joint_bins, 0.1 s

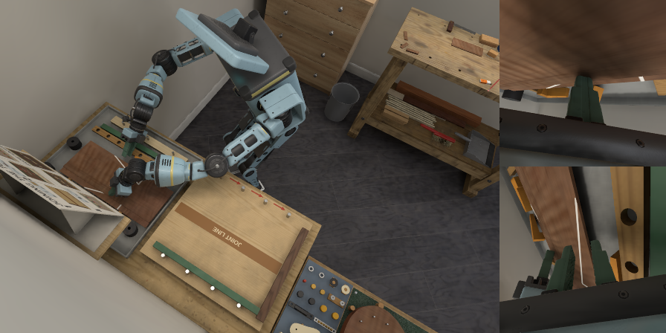R joints 97 13 -77 75 44 -51 -54, 687 36 62, 63 40 -67, -57 -35 -75, 23. L joints 95 15 -56 46 -133 54 14, 799 187 45, 65 -14 -75, 20 98 0, 0. Torso joints 419. Base. Camera 591 850 1267, -28 -39 -88, -89 44 9

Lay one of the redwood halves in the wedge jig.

127 123 127 117 131 134 121 53 128 128 128 128 128 128 128 1 128 128 128 128
